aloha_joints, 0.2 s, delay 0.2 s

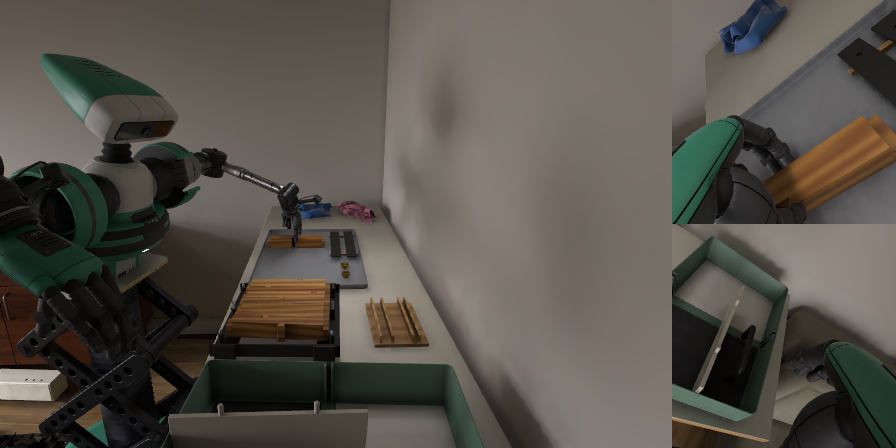R joints 16 65 45 105 72 -106 -2, 400 -523 297, -1 0 -100, 100 -2 -1, 96, tips 15 -12 123, 21 106 124, 4 106 125, -13 107 122, -28 104 102. L joints 106 98 -113 114 51 -94 123, 355 550 44, 1 -1 -100, 20 -98 1, 33, tips 15 -23 124, 24 -71 125, 6 -71 125, -10 -40 61, -21 -40 55. Torso joints 205. Base. Camera 767 -884 566, -17 94 -30, 98 18 0
[1.854, 1.703, -1.965, 1.992, 0.888, -1.647, 2.138, 0.34, 0.015, -0.023, 0.124, 0.024, -0.071, 0.125, 0.006, -0.071, 0.125, -0.010, -0.040, 0.061, -0.021, -0.040, 0.055, 0.278, 1.140, 0.778, 1.839, 1.248, -1.847, -0.033, 1.00, 0.015, -0.012, 0.123, 0.021, 0.106, 0.124, 0.004, 0.106, 0.125, -0.013, 0.107, 0.122, -0.028, 0.104, 0.102, 0.205, 0.000, 0.000, 0.000]

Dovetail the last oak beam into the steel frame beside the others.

[1.896, 1.741, -1.845, 2.071, 0.914, -1.776, 2.040, 0.19, 0.017, -0.042, 0.119, 0.023, -0.060, 0.123, 0.006, -0.063, 0.122, -0.010, -0.041, 0.057, -0.021, -0.040, 0.052, 0.277, 1.139, 0.780, 1.838, 1.247, -1.847, -0.035, 1.00, 0.015, -0.012, 0.123, 0.021, 0.106, 0.124, 0.004, 0.106, 0.125, -0.013, 0.107, 0.122, -0.028, 0.104, 0.102, 0.205, 0.000, 0.000, 0.000]
